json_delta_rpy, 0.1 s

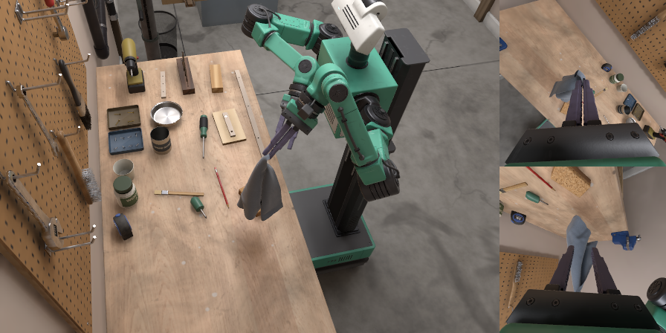R 331 183 1135, 47 67 -58, -82 57 0, 34. L 418 318 1278, 64 22 -73, 68 -60 42, 2. Camera 648 963 2134, -16 -57 -80, -97 23 3

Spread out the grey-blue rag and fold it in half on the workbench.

{"left": {"grip": 0.02}}
